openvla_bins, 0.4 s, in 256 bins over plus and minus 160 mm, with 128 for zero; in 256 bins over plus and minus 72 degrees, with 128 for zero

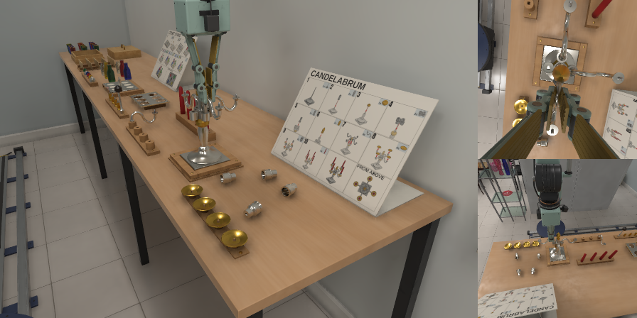R -88 -181 963, 2 89 45, 86 -24 45, 9. Base. Camera 507, -2 -89 -45

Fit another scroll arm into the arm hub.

128 141 135 128 128 128 0 128 128 128
